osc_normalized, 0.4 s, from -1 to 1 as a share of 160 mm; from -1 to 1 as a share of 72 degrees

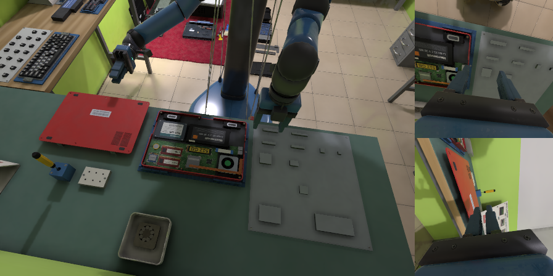R 444 -440 70, 100 0 0, 0 0 100, 14. L 591 95 117, 0 0 -100, -1 100 0, 63. Base. Camera 974 -31 633, -51 -7 -86, -16 99 2

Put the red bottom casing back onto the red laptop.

[0.084, -0.028, -0.230, 0.000, 0.000, 0.000, 0.70, 0.000, 0.000, 0.000, 0.000, 0.000, 0.000, -0.34, 0.000, 0.000, 0.000]
